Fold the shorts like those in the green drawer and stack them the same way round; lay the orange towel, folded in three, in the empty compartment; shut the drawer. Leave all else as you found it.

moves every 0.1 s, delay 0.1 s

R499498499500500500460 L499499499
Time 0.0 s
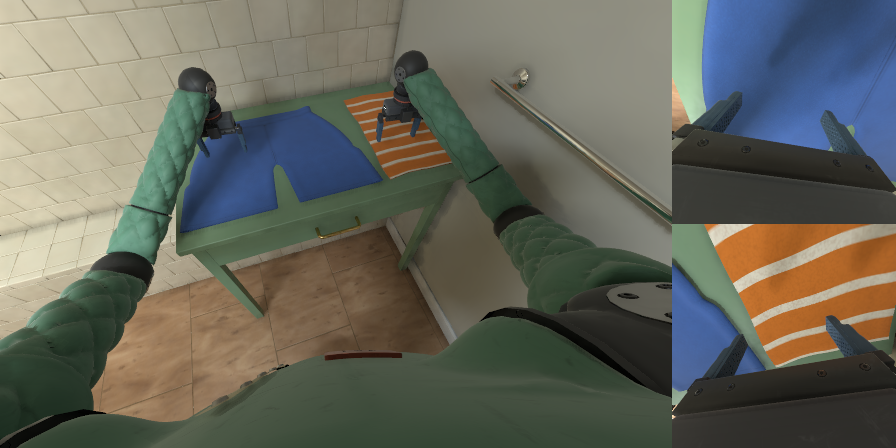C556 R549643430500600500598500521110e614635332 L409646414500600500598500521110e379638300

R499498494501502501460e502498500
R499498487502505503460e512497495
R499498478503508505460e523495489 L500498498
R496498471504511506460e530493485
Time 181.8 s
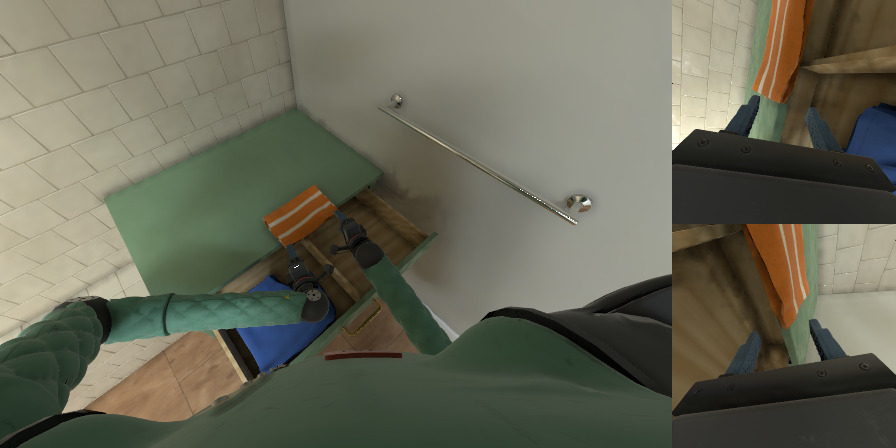C556 R501692382459533585477406526068e591680228 L463692347463532588523594475068e364645278

R493503510 L495503512
R493501511 L494502513
R493502511 L494501513
R493501512 L495500513e498494507
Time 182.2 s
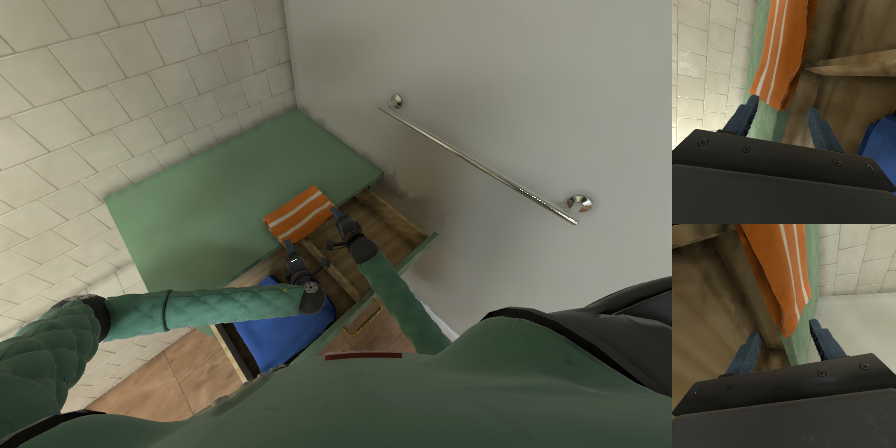C556 R498694386459533585477406526068e588681232 L461694353463532587523594475068e363644279

R493499513 L494500513e498493507
R493499512 L494500514
R493498512e491502515 L494499513
R495498510e492502514 L495498510
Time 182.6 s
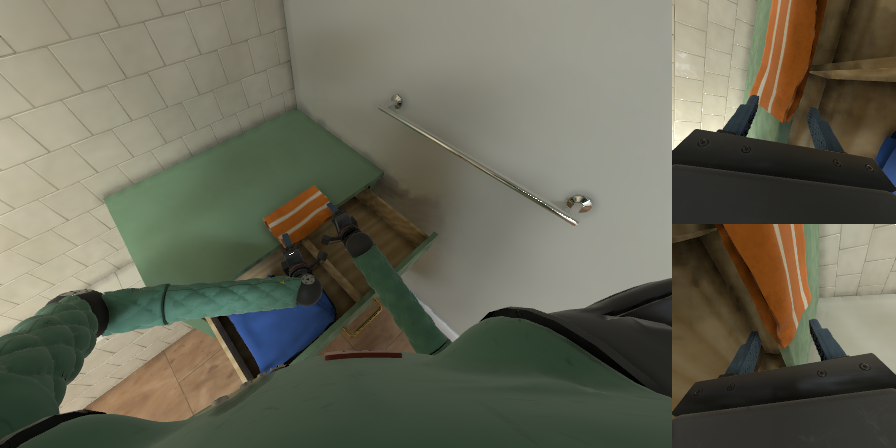C556 R495695392459533585477406526068e585682238 L458695359463532587523594475068e362642281

R497499507e495502511 L496498507
R498499503e497501508 L498498504
Re498501505
hold
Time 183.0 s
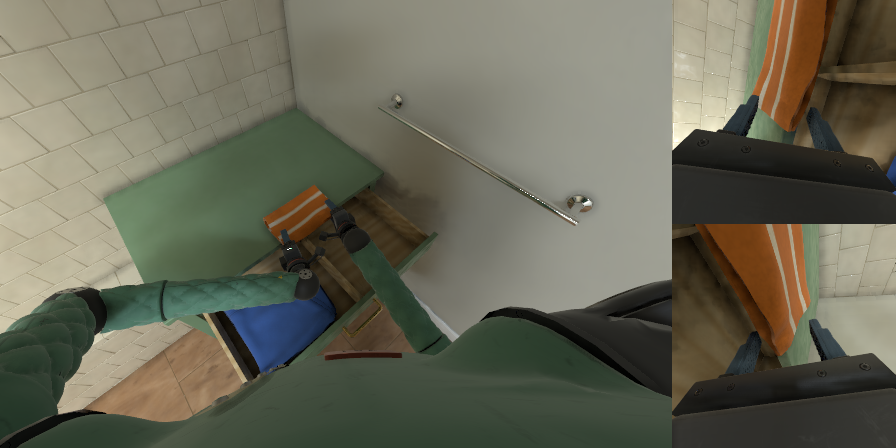C556 R493695395459533585477406526068e583683241 L457695362463532588523594475068e362641281

hold
R501498499500500500494 L501499499500500500494
hold
R500498500500500500494 L500499499500500500494
L500499499
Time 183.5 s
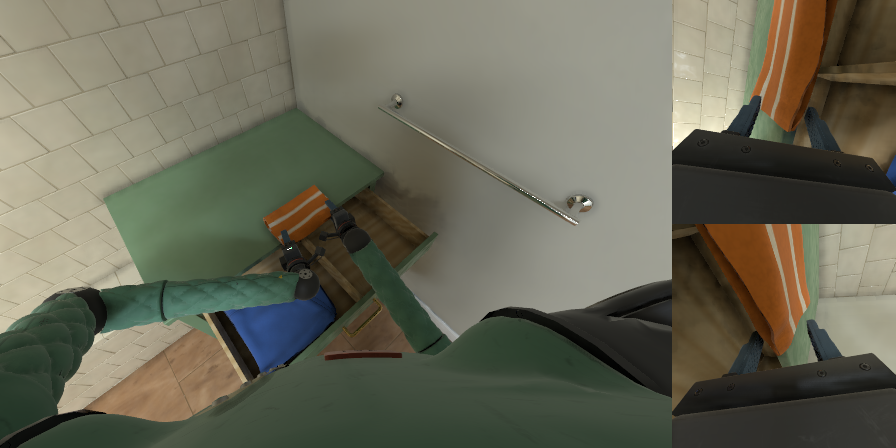C556 R493695395459534585477406526062e583683241 L457695362463532587523594475062e362641282

R500499499500500500494 L500499499500500500494
hold
R501499499500500500494 L501499499500500500494
hold
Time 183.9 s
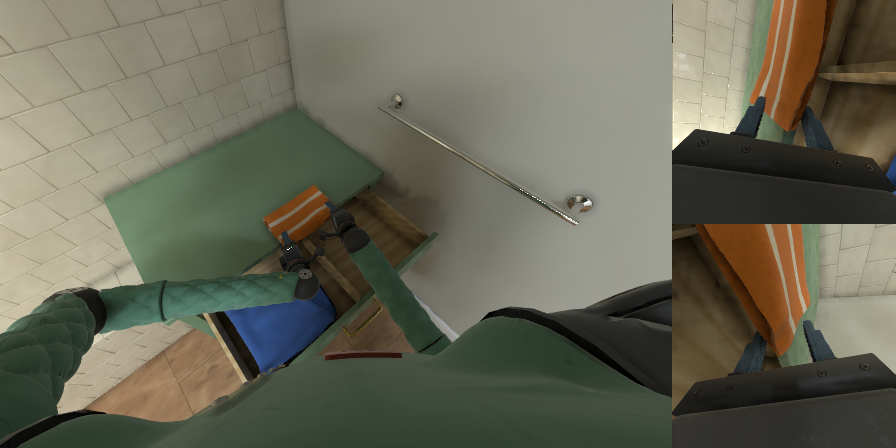C556 R493695395459534585477406526052e583683241 L457695362463532587523594475050e361641281

R501498499500500500494 L501498499500500500494
hold
R500499499501500501494 L500499500500500500494
L500499500
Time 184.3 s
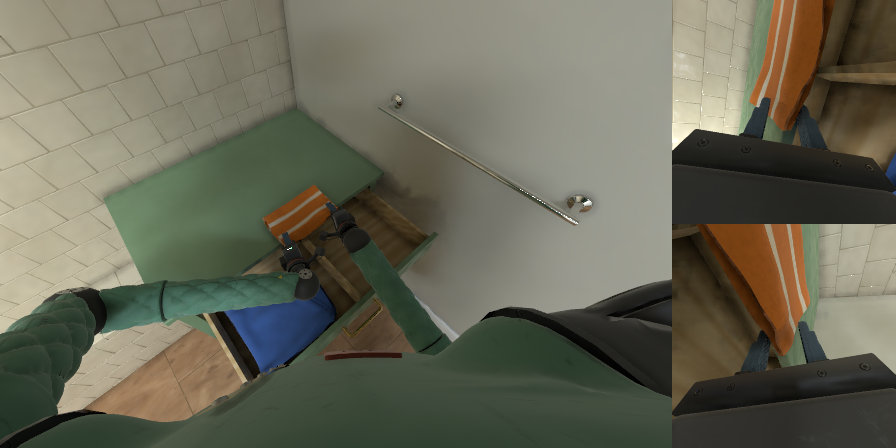C556 R493695395459534585477406526040e583683241 L457695362464532587523594475038e361641281

R500499499500500500494 L500499499500500500494
R501498500
R501498500500500500494 L501499499500500500494
hold
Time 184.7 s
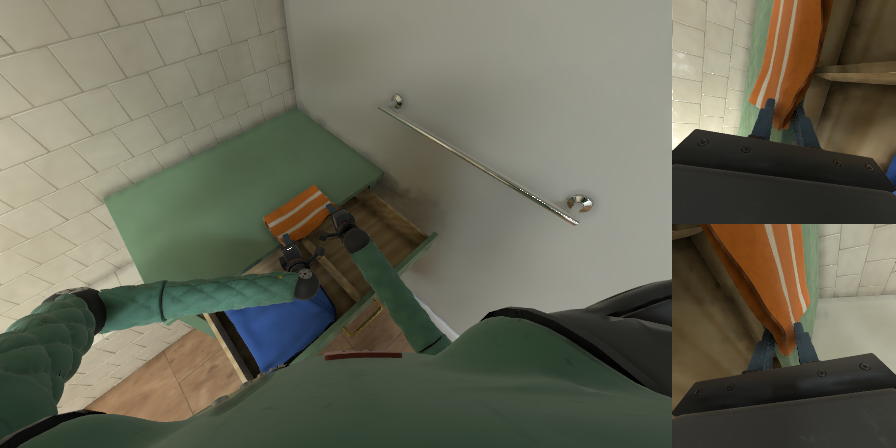C556 R493695395459533585477406526028e583683241 L457695362464532587523594475026e361641281

R500499499500500500494 L500498499500500500494
L500498499
R500498499500500500494 L500499499500500500495
L501499499
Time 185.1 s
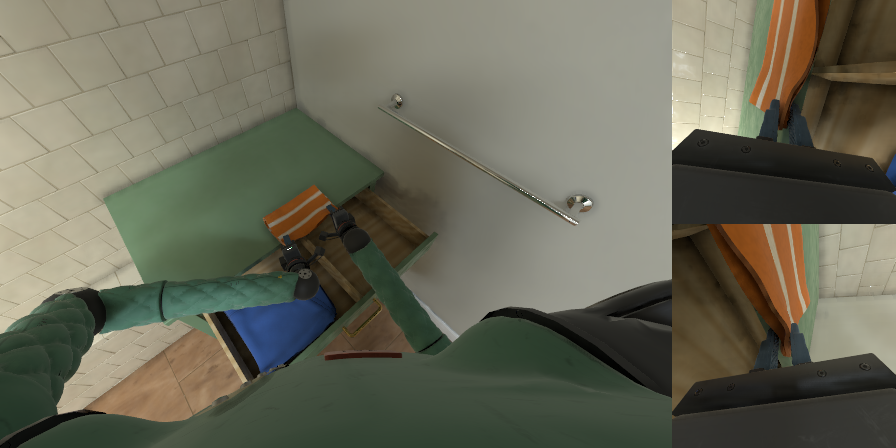C556 R493695395459533585477406526017e583683241 L457695362464532587523594475015e361641281

R501499499500500500496 L501499499500500501497
hold
hold
hold
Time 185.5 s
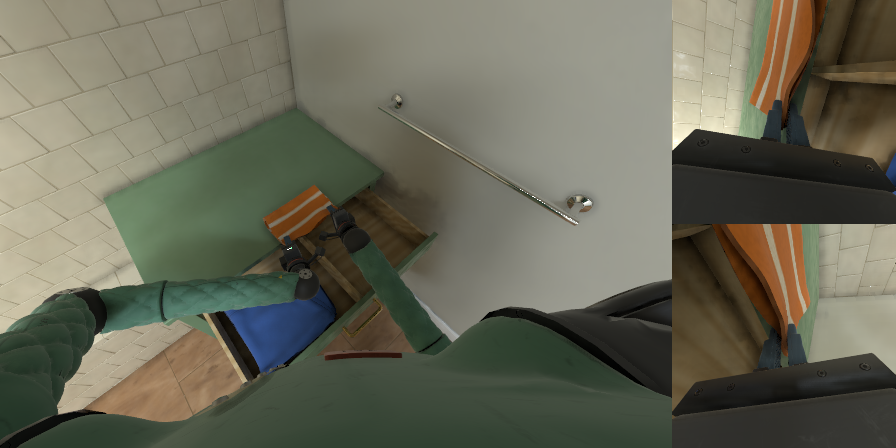C556 R493695395459534585477406526011e583683241 L457695362463532587523594475008e361641281

R501493498499500499497 L501493498498500498497
R502487497496500497500 L502487497496500496500
R504482497494500494497 L504482497495500495500e494493503
R505479496493500493500 L505478496493500494500e494492504
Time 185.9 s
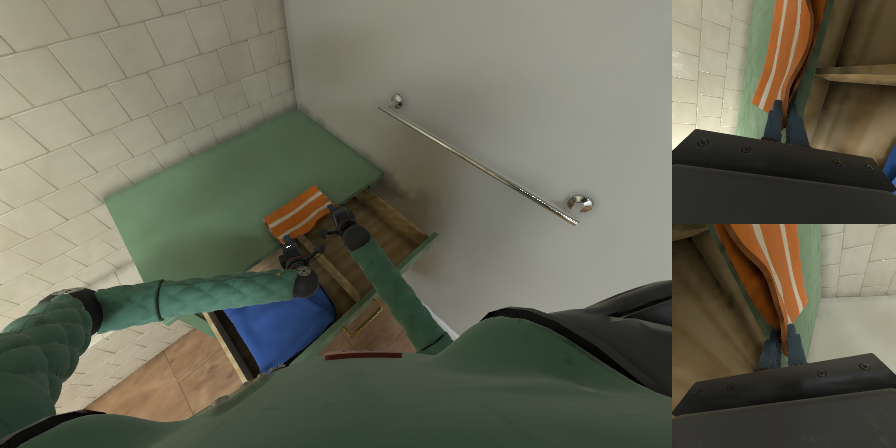C556 R494692394460538583474408530009e584683242 L457692361465537586526592471008e360640281

R506477496492500493500 L506476496492500493500e494492503
R506477497492500493500 L507477497492500493500e495493503
R508476499492500493500 L508476499492500493500e497493505
R510474500491499492500 L510474501491500492500e499493507
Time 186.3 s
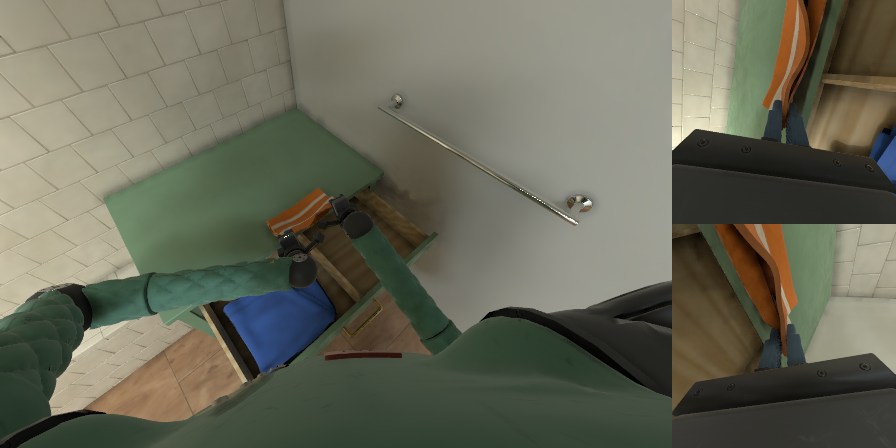C556 R496682393465552578465415540008e588682249 L460682360469550581535585461008e358637282

R512474502491499492497 L512474502491500492500e502494509
R515476503491500492500e502496532 L514476502491500492500e504496511
R516480504491500492500 L516480503491500492500
R516485504491500492500 L517485505491500492500
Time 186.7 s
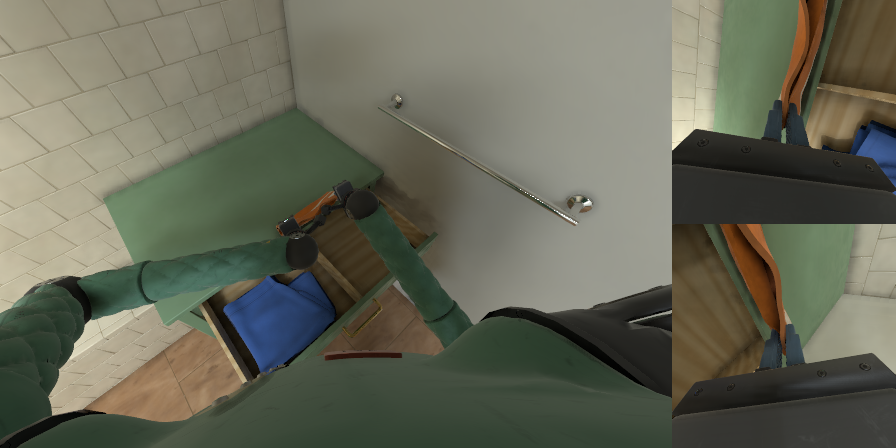C556 R501672394471565570455426550007e591680261 L465672361476564573545574450008e358634285

R518492506492500493500 L518493506492500493500
R520498508492500493500 L520498507492500493500
R523500510492500493500 L523500509492500493500
R525501511492500493500e507492523 L525501511493500493500e519504514
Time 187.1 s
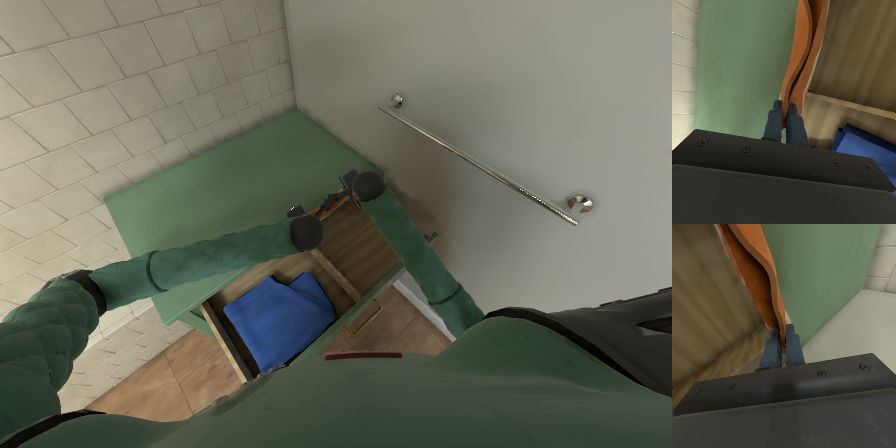C556 R511670398479577561447439559007e595676274 L475670365484576564553561441007e365636290

R526502512493500493500e505492522 L525502512493500493500
R525502511493500493500 L525501512493500493500
R522501510492500493500 L522502510492500493500
R519503508492501493500 L518503508493500493500
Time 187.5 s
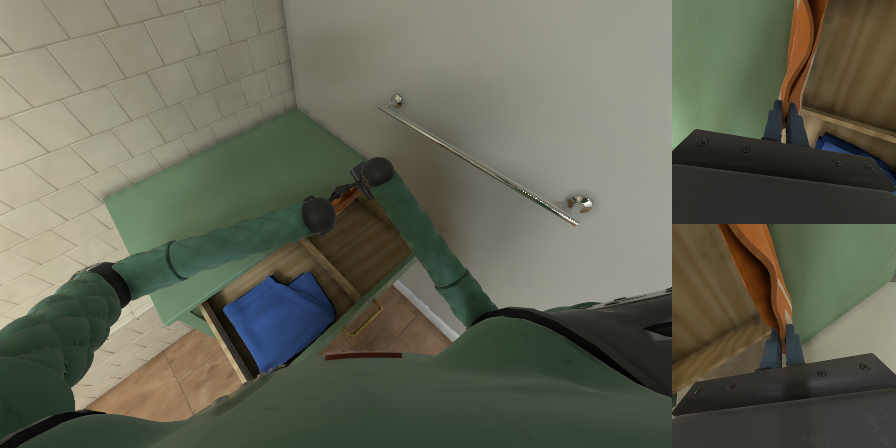C556 R520671402486583553442449564007e598674279 L484671370491582556558551436007e371638294

R514505508494500494500 L514506507494500494500
R510509506495500495500 L510509506495500495500
R507514506496500496500 L508514506496500496500
R506519507496500496500e495499508 L506519506496500496500
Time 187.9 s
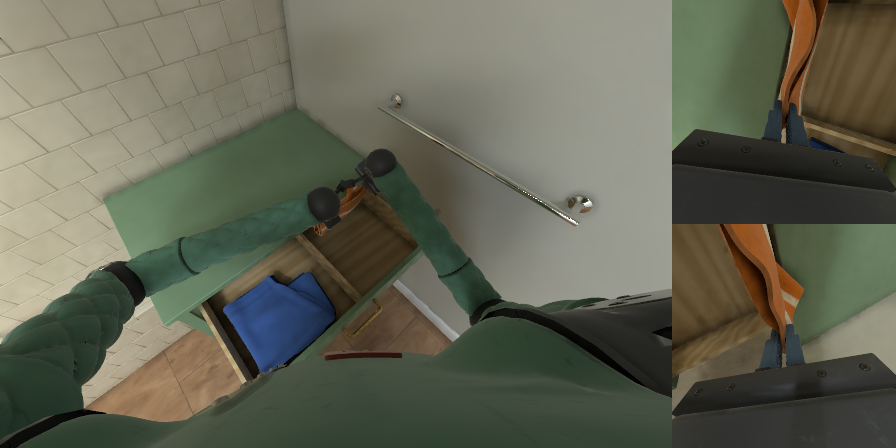C556 R526676406494589545438461568007e601671286 L490676374498587549562540432007e377641296

R504524507496500496500 L504524506496500496500
R502527507496500496500 L502527507496500496500
R500523505497500497500 L500524505497500497500
R499517503497500498500 L499518503498500497500e501502499
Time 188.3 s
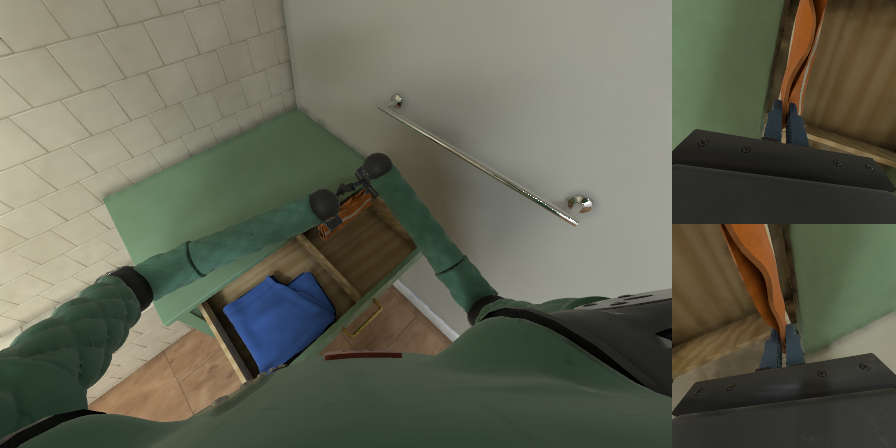C556 R528688410498591540437468570007e599671288 L491687377502590544564533430007e379644294

R499508500 L499509500e500499501
Le501499501
hold
hold
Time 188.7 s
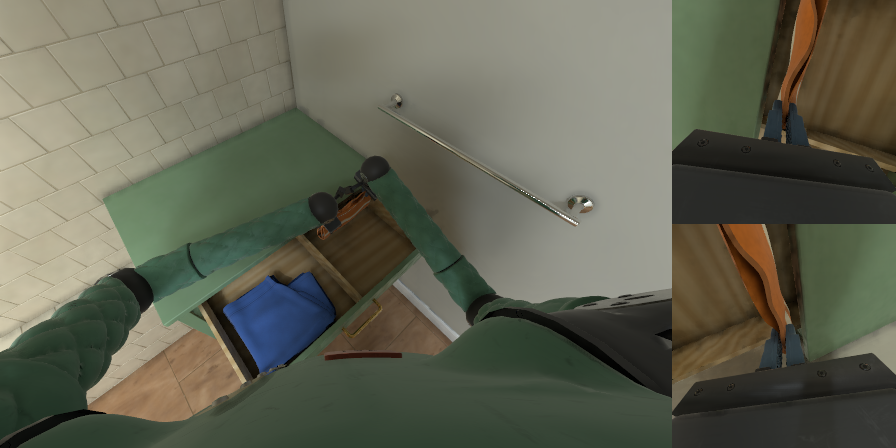C556 R528690410498592539436469571007e599671288 L491690377503590543564531430007e379644293

hold
hold
R499498500500500499500 L498498499
R498498499
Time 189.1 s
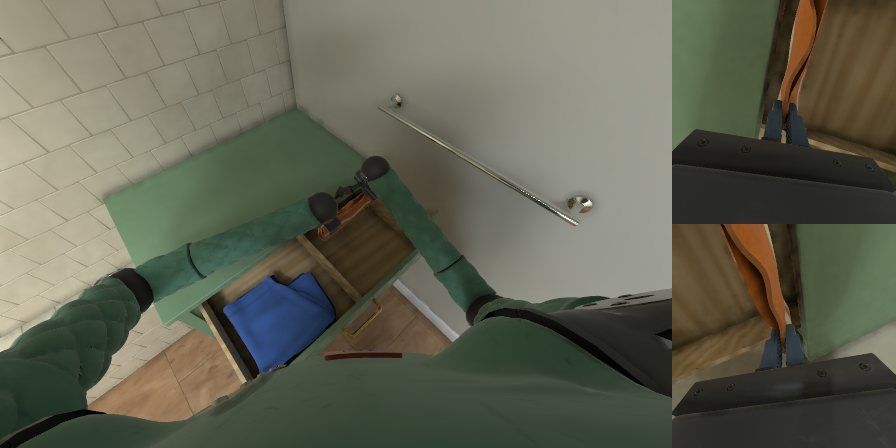C556 R528690410499592539436469571007e599671288 L491690377503590543564531430007e379644293

hold
hold
hold
hold
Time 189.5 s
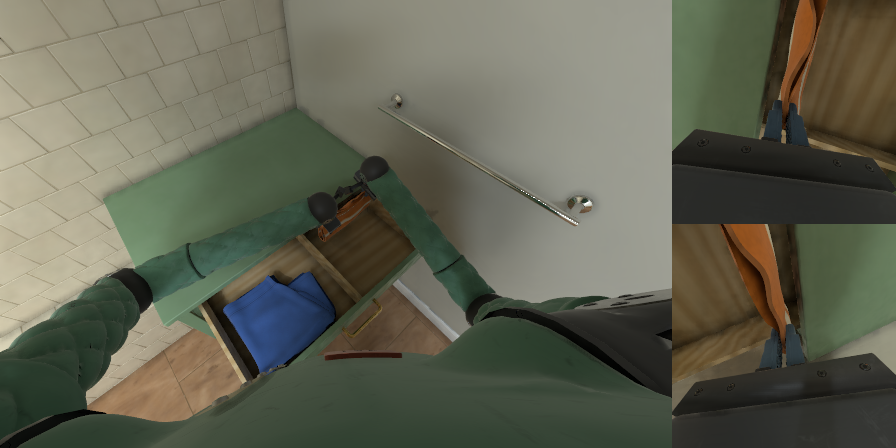C556 R527690410499592539436469571007e599671288 L491690377503590543564531430007e379644293

L499499499
hold
hold
hold
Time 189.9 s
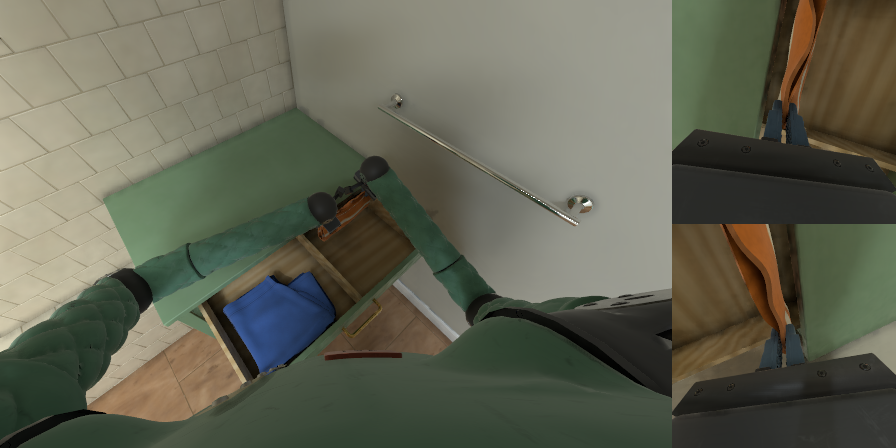C556 R527690410499592539436469571007e599671288 L491690377503590543564531430007e379644293

hold
R500504499 L500504499
R500510499 L500510498
R501516498e495503497 L501515497
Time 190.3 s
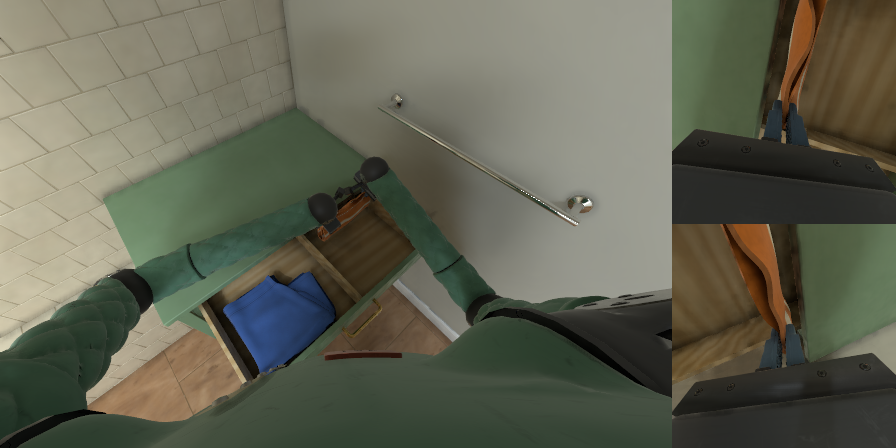C556 R527693410499592539436469571007e599671288 L491693377503590543564531430007e379645293

R502519496 L502518496
R503519494500500500500 L503518495
R504517493501500500500 L504518493500500501500
R507516490501500501500 L507517490501500501500
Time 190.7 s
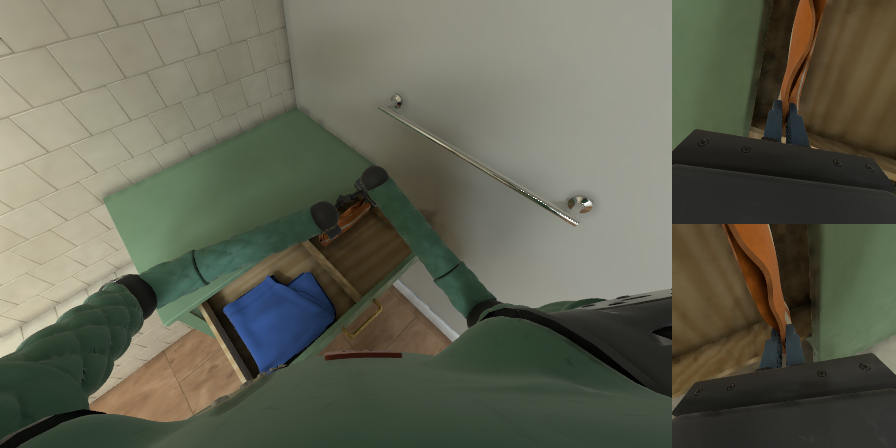C556 R529701408499592540436469571007e600672283 L492701376502590543564532430007e381648290

R509515488501500501500 L510515488502500501500
R510514487502500501500 L510514487502500501500
R510513487502500502500 L510514486502500501500
R510513487502500502500e506503482 L510513487502500502500
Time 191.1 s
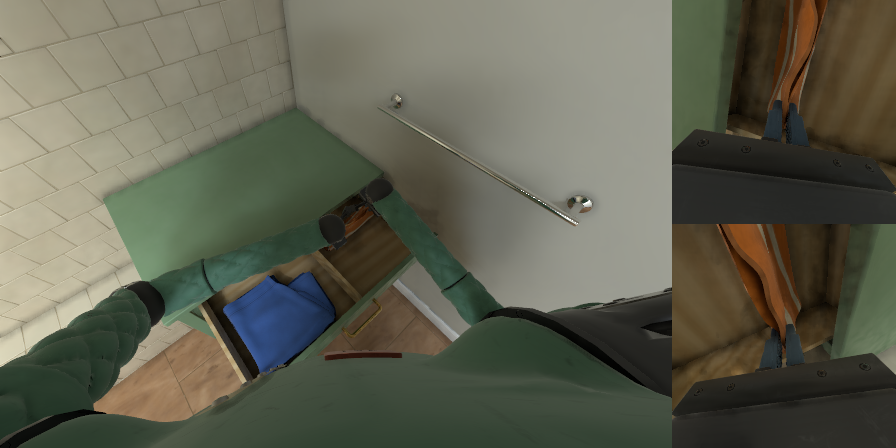C556 R532707404497591542437466570007e603673278 L496707372501589546563535431007e384651288

R510512487503500502500 L510512487503500502500
R510512487503500503500 L511512486503500502500
R512511487503500503500 L510512486503500503500
R512511486503500502500 L511511487503500503500e512505500
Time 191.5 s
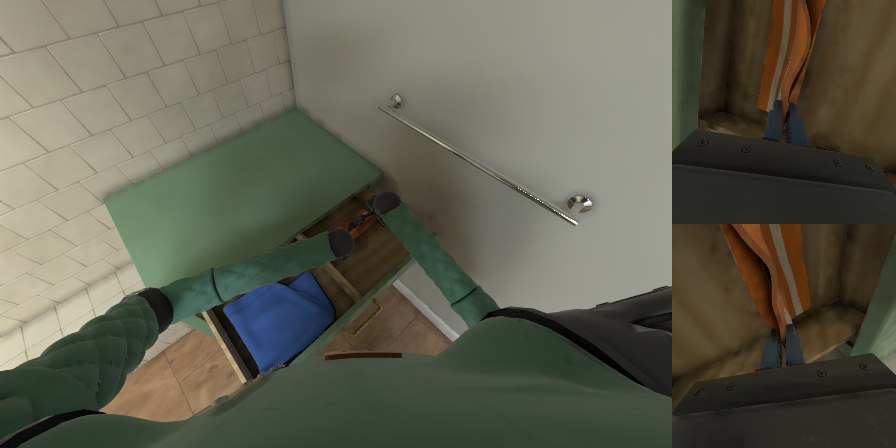C556 R537713399493589545439460568007e607673269 L501713366498587549562540432007e388655286

R511511486503500502500 L511511487503500503500
R510512486504500503500 L511511486503500503500
R510511486504500503500 L511511485503500502500
R512510485503500502500 L511511485503500502500
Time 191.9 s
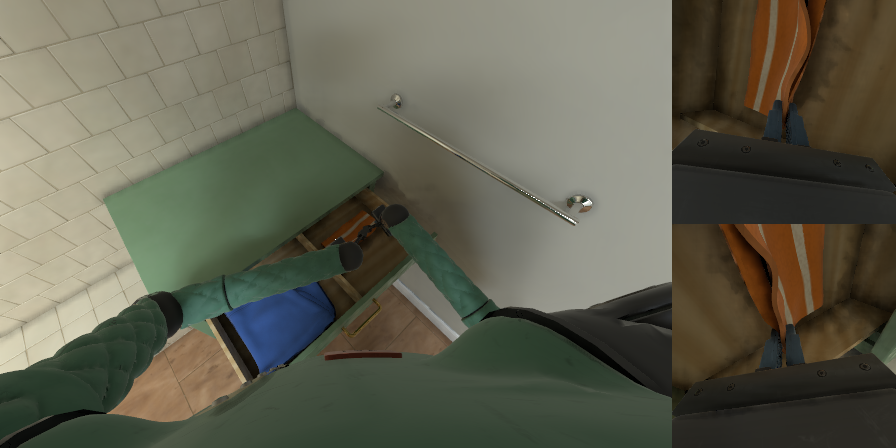C556 R542719394490586549440455566007e612672260 L505719361494585553560546434007e392658285

R512509486503500502500e506499483 L511509486503500503500
R509507489503500503500 L509507489503500502500
R506506491 L506506491502500501500
R503502495 L503502495501500501500
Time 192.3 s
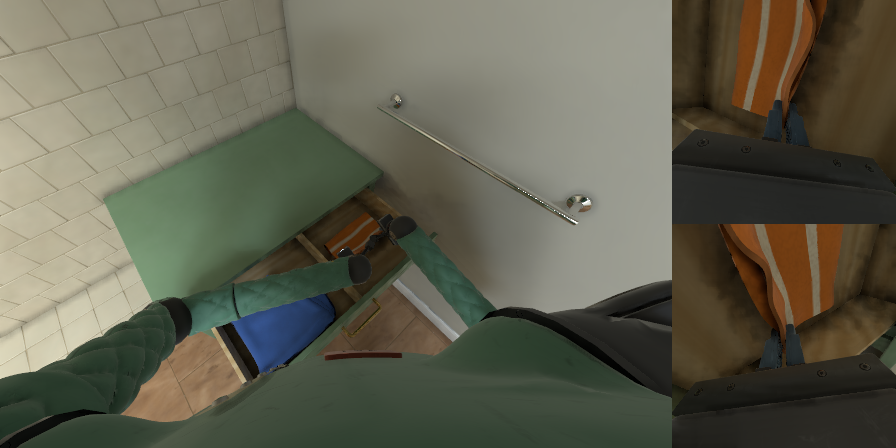C556 R546723389487584553442450565007e616671251 L510723356491582556558550436007e397661283

hold
hold
L499499499
R499498499501500500527 L499499499500500500527
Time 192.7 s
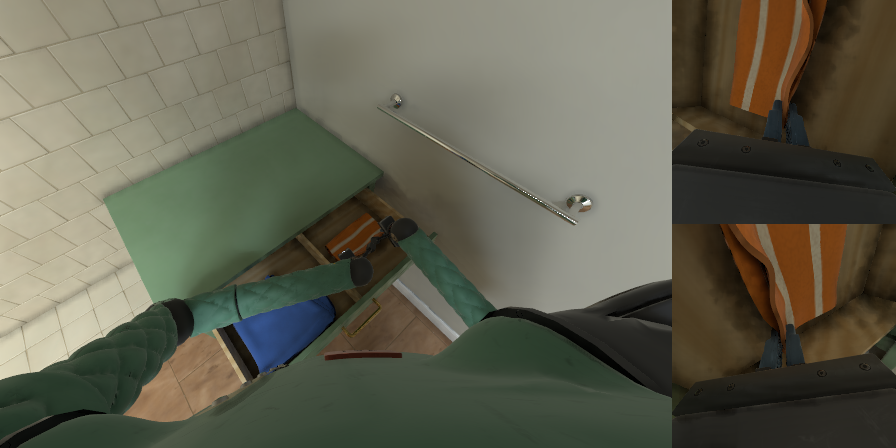C556 R547724388487584552442451565007e617671250 L511723355491582556558550436007e398662282

hold
hold
L500498499
hold
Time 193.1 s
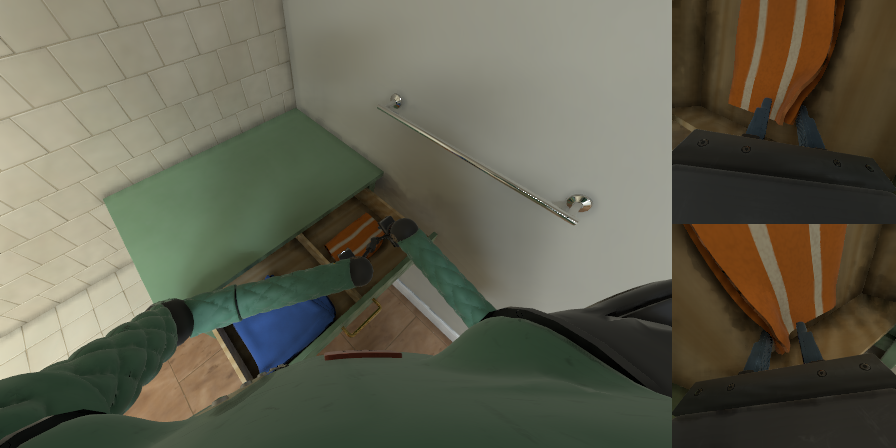C556 R547724388487584553442450564034e617671249 L511723355491582556558550436034e398662282

hold
R500498499
R500495497 L500495496
R501490494 L500489493
R502485491 L501483489
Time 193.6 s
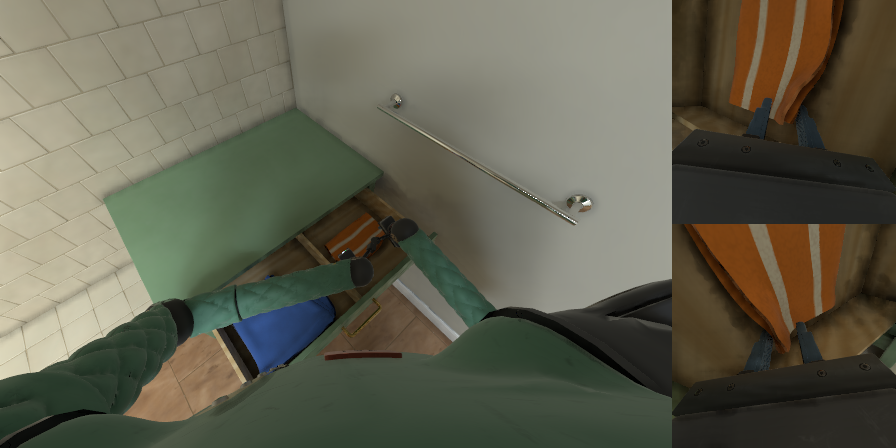C556 R547723387487584553442450564034e617671249 L511722354491582556558550436034e398662282

R502482488 L501480486e497498502
R502481487 L501477486e497497503
R502479489 L500475488e497497503
R502478491500500501500 L501474490e498497504
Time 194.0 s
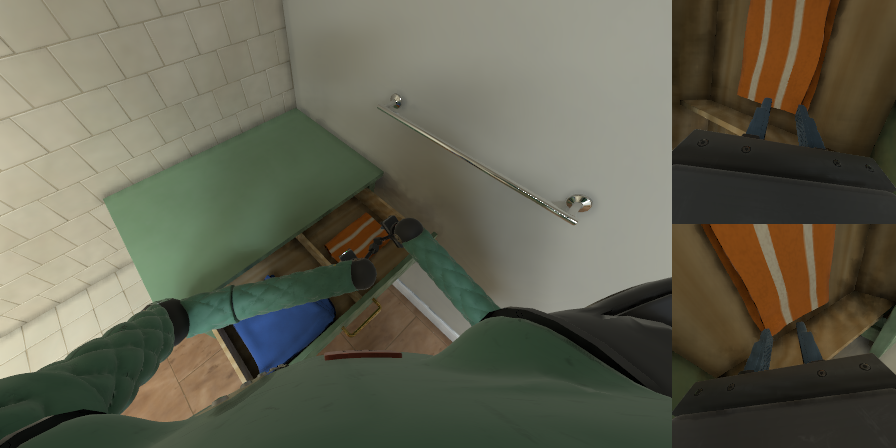C556 R548714383487584553442450564034e622669246 L511712349491582556558550436034e396661282

R501478493501500501500 L501474492
R500476494e503498499 L500472493
R500476495501500501500e503498500 L498473494
R500477494e504498500 L495475495
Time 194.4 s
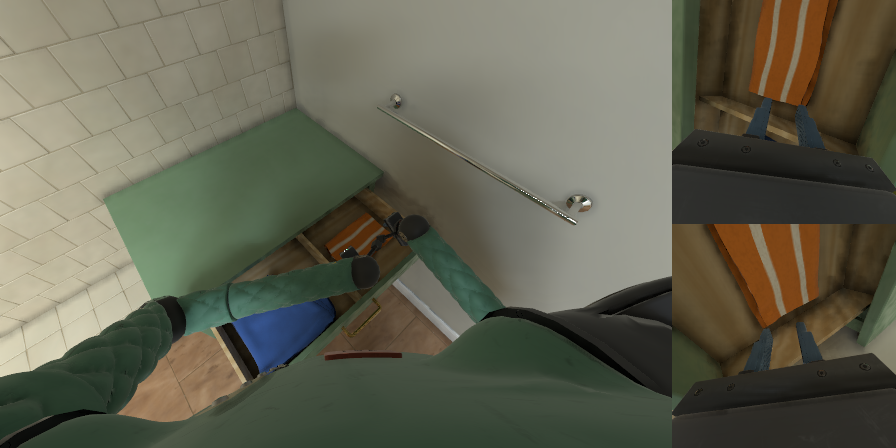C556 R549706380486583554443449564034e623668244 L512703346491582556558550436034e395660283

R501477493501500501500 L493477495501500501500
R500478492502500501500 L491479493
R499479491503500502500 L488480491
R498480488503500503500 L484481490501500501500
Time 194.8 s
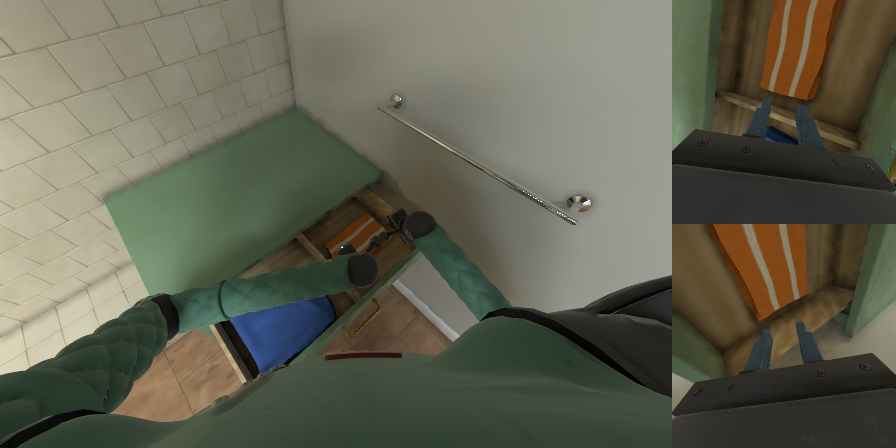C556 R549697377484581556444446563034e626666242 L509693344491582557558551436034e392659284

R497481487503500503500 L482481489
R497481485503500502500e501499488 L480482487501500501500e482493497
R496481484503500502500 L477484486e479492496
R496485485502500502500 L480488488501500500500e482493495
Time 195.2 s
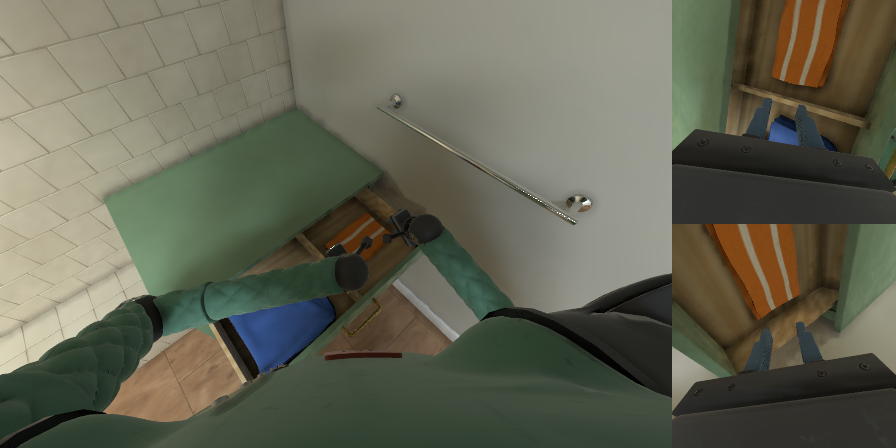C556 R548689372481578559446441560034e628664237 L500686339490581558557553437034e385656283

R497489488502500502500 L483491491
R498493493 L490494494
R499497497 L496497497
hold
